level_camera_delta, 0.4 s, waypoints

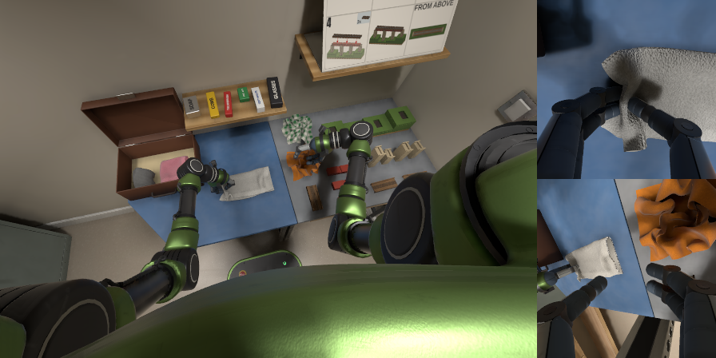R 140 778 444, -50 87 1, 87 50 -2, 46, tips 0 -32 145, 12 31 147, -12 31 147. L -199 922 368, 3 100 2, 97 -4 24, 5, tips 0 9 141, 12 -12 144, -12 -13 145. Base. Camera 939, 0 91 41, 100 0 0

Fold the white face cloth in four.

R501499500500500500501t500501500i500500500m500500500 L501496500500500500495t500484491i500517493m500517493 B500500500
